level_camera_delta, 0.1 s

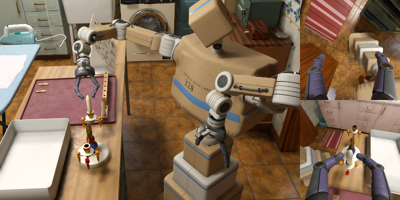R -297 825 1196, 16 62 -77, -98 0 -21, 31, tips 0 -24 146, 0 24 147. L 219 853 849, 0 100 0, -62 0 79, 126, tips 0 75 146, 0 -74 147. Base. Camera 1894, -1 58 81, 100 1 0

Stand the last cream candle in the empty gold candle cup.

R502486519510487503501t500500500i500501500 L500500500 B500500500
